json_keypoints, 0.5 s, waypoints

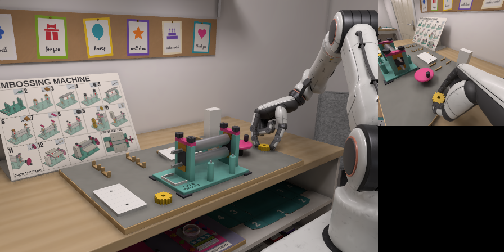R 555 -294 40, -23 45 -86, 89 45 0, 18, tips 22 37 177, 21 92 178, 10 61 94, -14 58 83, -30 58 75. Base. Camera -160 634 415, 75 -61 -27, -63 -78 2
{"arm": {"points": [582.8, -348.2, 142.8, 538.2, -302.1, 39.7, 571.7, -285.1, 39.6], "thumb": [22.1, 37.5, 176.6], "index": [21.5, 91.7, 178.0], "middle": [9.6, 61.1, 93.6], "ring": [-13.8, 57.7, 83.4], "little": [-30.4, 57.9, 75.2]}, "base": [0.0, 0.0, 0.000]}

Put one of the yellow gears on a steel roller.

{"arm": {"points": [568.8, -318.7, 263.7, 542.9, -290.1, 149.5, 564.3, -280.9, 149.3], "thumb": [22.6, 51.5, 173.6], "index": [23.2, 79.0, 174.1], "middle": [9.6, 63.4, 89.3], "ring": [-14.7, 60.3, 79.2], "little": [-30.8, 59.6, 72.4]}, "base": [0.1, -0.3, -0.001]}
